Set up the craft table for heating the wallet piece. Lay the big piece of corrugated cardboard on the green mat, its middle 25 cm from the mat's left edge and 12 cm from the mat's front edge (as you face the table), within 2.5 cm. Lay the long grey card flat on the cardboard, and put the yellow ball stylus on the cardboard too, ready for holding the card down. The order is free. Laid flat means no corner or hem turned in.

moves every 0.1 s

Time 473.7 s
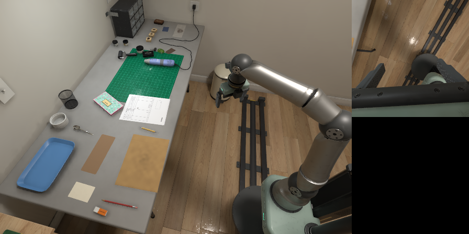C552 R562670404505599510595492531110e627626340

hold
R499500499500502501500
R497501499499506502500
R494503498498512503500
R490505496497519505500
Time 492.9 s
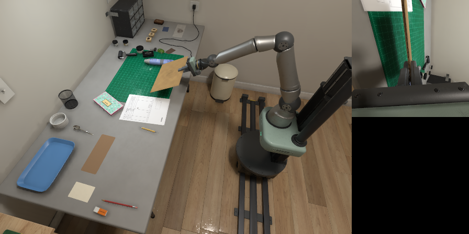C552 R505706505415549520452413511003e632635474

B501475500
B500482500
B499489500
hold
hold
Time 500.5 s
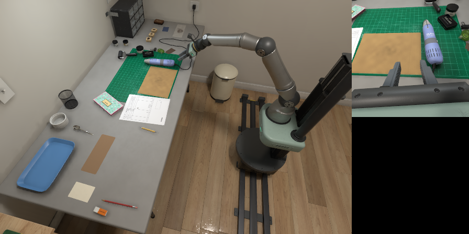C552 R505708542424564510513500599040e616646480

B500494500
B500486500
B500478500
B500471500
B500465500
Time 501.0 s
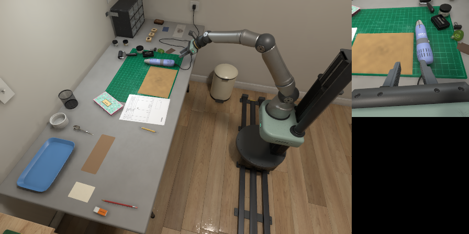C552 R508708553424564510513500599040e618646488

B500459500
B500453500
B500448500
B499443499
B499439499
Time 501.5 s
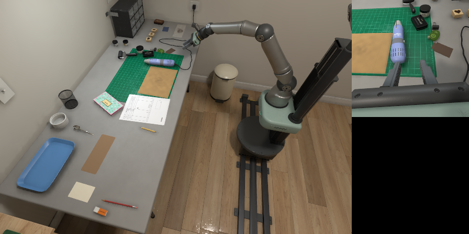C552 R514708580424564510513500599040e624646514

B500436500
B500433500
B500431500
R500500501 B500429500
B500429500
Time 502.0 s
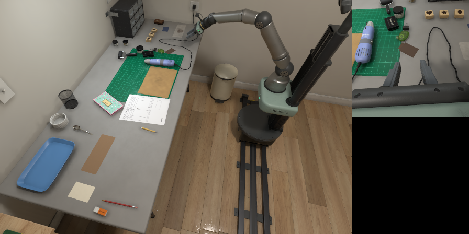C552 R523708618424564510513500599040e632646551

B500430500
B500430500
B500432499
B499435499
B499438500
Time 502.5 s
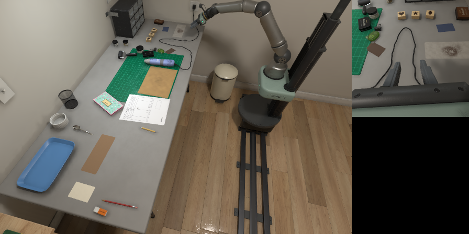C552 R532708654424564510513500599040e641646588

B501441500
B501446500
B499451500
B499457500
B500463500
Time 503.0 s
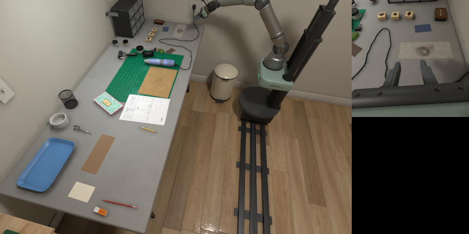C552 R538708681424564510513500599040e648646616

B500470500
B500476500
B500483500
hold
hold
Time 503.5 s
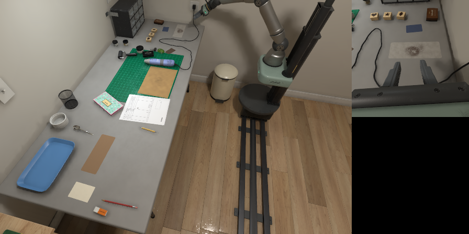C552 R540708690424564510513500599040e651646627

hold
hold
hold
R496503501500500501500
R490507503
R482513506500500503500
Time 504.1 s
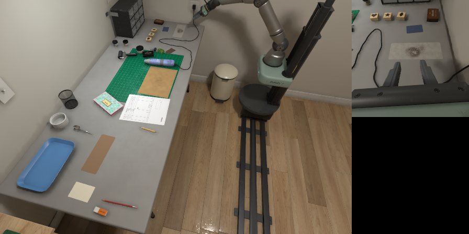C552 R538709690424564510513500599040e649647628

R475516508501500505500
R469521511501499505500
R464524511501499506500
R463526512501500507500
R463525511501500507500
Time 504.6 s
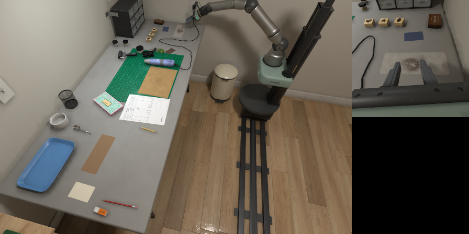C552 R521721696418556510512500599040e638662637

R463525511501499506500
R465525510501499505500
R470522508500500504500
R475518506500500503500
R483512504
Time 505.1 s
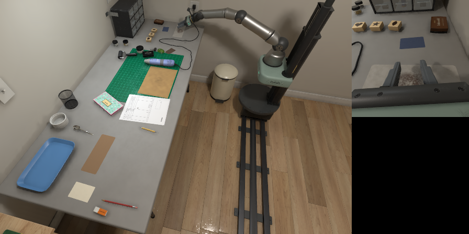C552 R503734700413549509511500599040e627687645

R490508502
R495503500
hold
hold
hold
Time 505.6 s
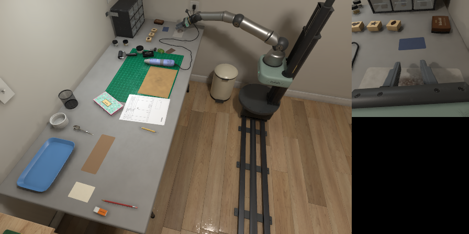C552 R501736701413549509511500599040e626692646

R499500496500500499500
R498500491500500498500
R497503486500500497500
R497506484500500496500
R496508485500500496500
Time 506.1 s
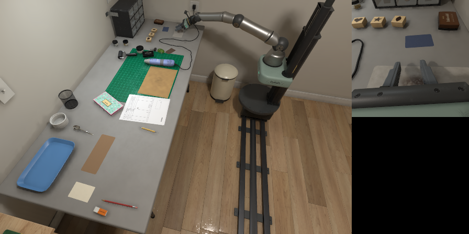C552 R499737694416553509511500599040e624691642

R497510489
R500510494499500499500
R503507498500500499500
R509504498500500499500
R516504495
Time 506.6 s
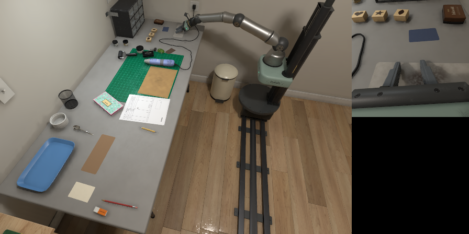C552 R501741691417554509511500599040e624689640

R524504492500500498500
R530504490500500497500e514463492
R534504488499500496500e517463493
R535504488499500496500e519465496
R535504488499500496500
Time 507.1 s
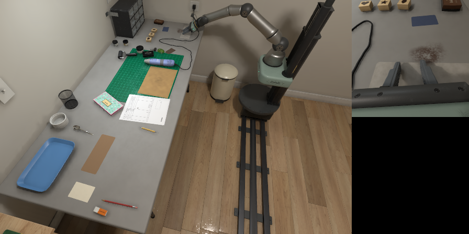C552 R518741686419558509511500599040e633669637

R535504487
R536504488500500496500
R536504488
R535504488499499496500
R535504488499499496500
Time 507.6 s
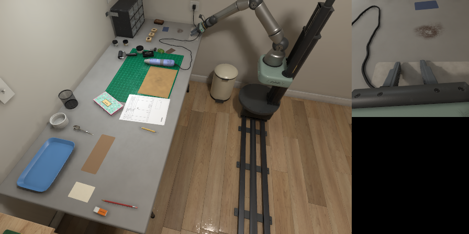C552 R537741680422561509511500599040e645654636

R531504489500500496500
R527504491
R519504493499500498500
R513504496
R506504498
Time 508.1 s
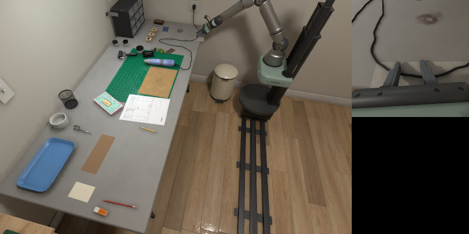C552 R547741676423563509511500599040e652647634

R503504499
R501504499500500498500
hold
hold
R501500499499500500500
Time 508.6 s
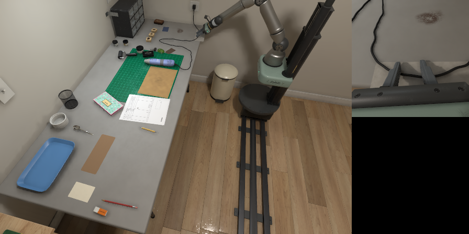C552 R547741676424564509511500599040e652647634

R501495500498501501500
R503489501496503503500
R506486501494505505500
R510487502491508507500
R514489503489509509503
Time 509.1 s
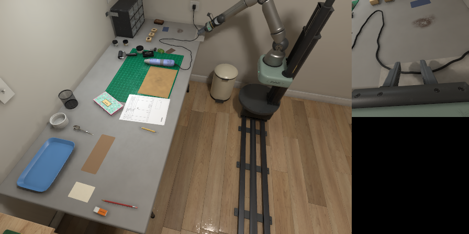C552 R551735677419558509520513597040e656644633

R517491504488510509500
R519493504487510509500
R520494505487510509500
R520494505487510509500
R519495504488510510500
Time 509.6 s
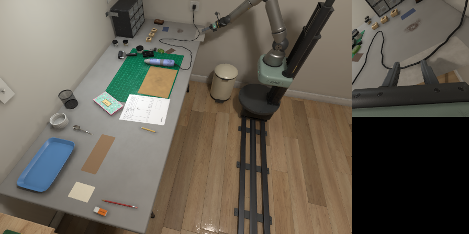C552 R562731679412545513533541585043e662640633

R519496505488510510500
R517497504487509509503
R514498502486508509500
R510501501485506510500
R507503500485505510500
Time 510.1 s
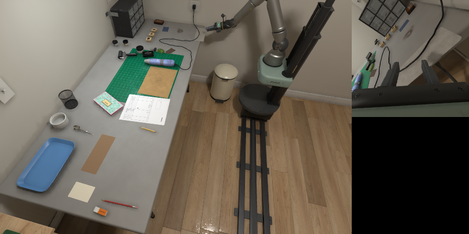C552 R569730681407533516535567565046e666639635

R506505499485504510500
R505505498485504510500
R505505499485504510500
R505505498485504511500
R505506500485504511500
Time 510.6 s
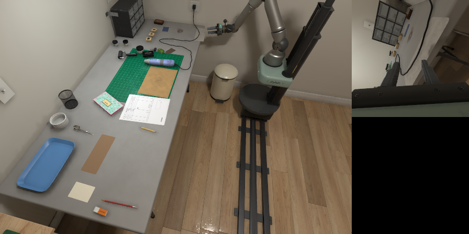C552 R572733680403519517524589540046e664642642

R505506499485504510500
R504507500485504510500
R502510499485503510500
R500514500486502510500
R496515501486502510494e486522517
